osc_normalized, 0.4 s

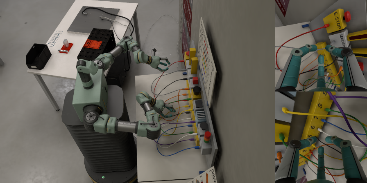R 535 -43 957, 78 -15 -60, -59 13 -80, 28, tips 0 -22 147, 19 11 147, -19 11 147. L 534 299 1066, 78 15 -60, 59 14 80, 28, tips 0 22 147, 19 -11 147, -19 -11 147. Base. Camera 447 -1101 2553, -7 62 -78, 99 -2 -11

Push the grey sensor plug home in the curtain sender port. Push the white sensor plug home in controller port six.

[-0.284, -0.310, 0.178, 0.056, 0.185, -0.251, 0.60, 0.000, 0.000, 0.000, 0.000, 0.000, 0.000, 0.000, 0.000, 0.000, -0.285, 0.153, -0.052, -0.048, 0.177, 0.246, 0.60, 0.000, 0.000, 0.000, 0.000, 0.000, 0.000, 0.000, 0.000, 0.000, 0.000, 0.000, 0.000]
